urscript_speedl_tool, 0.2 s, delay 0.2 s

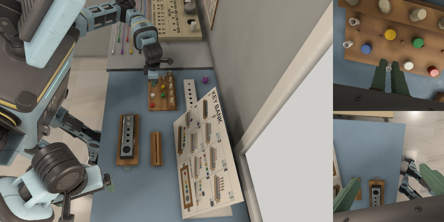R -192 615 143, 0 100 -1, -94 0 -33, 110. L -45 863 752, 0 100 1, 5 1 -100, 11. Base. Camera 920, 2 83 56, 100 -2 0

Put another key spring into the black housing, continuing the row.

speedl(in_tool([0.000, 0.000, 0.000, 0.00, 0.00, 0.00]), a=5) # right
rq_move(0) # right
speedl(in_tool([-0.096, 0.190, -0.086, -0.01, 0.01, -0.05]), a=5) # left
rq_move(255) # left
set_base([0.000, 0.000, 0.00])
